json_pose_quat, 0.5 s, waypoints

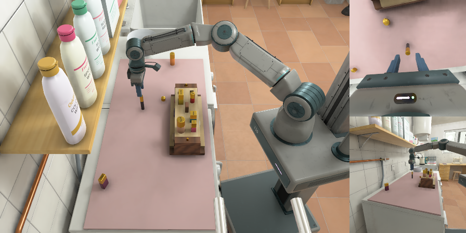R 611 -375 133, 0 0 -100, 33 95 0, 43. Base. Camera 692 601 1038, -16 -65 -75, -97 25 -1
{"arm": {"position": [0.611, -0.375, 0.133], "rotation": [0.000, -0.165, -0.986, 0.000], "gripper": 0.043}, "base": [0.000, 0.000, 0.000]}

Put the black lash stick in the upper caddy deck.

{"arm": {"position": [0.610, -0.375, 0.092], "gripper": 0.036}}
